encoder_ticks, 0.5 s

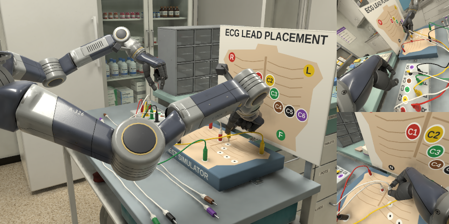R joints 33 73 -52 44 86 -67 -1, 693 -204 94, -10 56 -82, 98 18 0, 0, tips 14 35 126, 16 56 127, 7 44 67, -10 42 60, -21 40 54. L joints 35 76 -54 60 90 -72 -36, 649 161 150, 10 -22 -97, -59 77 -23, 5, tips 15 -33 125, 16 -61 125, 6 -43 74, -10 -40 66, -22 -39 60. Torso joints 527. Base. Camera 108 -844 422, 48 82 -31, 86 -51 -1
2418,2877,1451,2551,3029,1286,2042,0,14,35,126,16,56,127,7,44,67,-10,42,60,-21,40,54,2441,2914,1436,2733,3069,1224,1640,5,15,-33,125,16,-61,125,6,-43,74,-10,-40,66,-22,-39,60,527,0,0,2048

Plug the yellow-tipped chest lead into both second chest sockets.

2418,2877,1452,2551,3029,1286,2042,0,17,47,123,17,47,124,7,44,67,-10,42,60,-21,40,54,2414,2904,1422,2789,3044,1244,1482,5,15,-32,125,16,-61,126,6,-43,74,-10,-40,65,-21,-39,60,527,0,0,2048
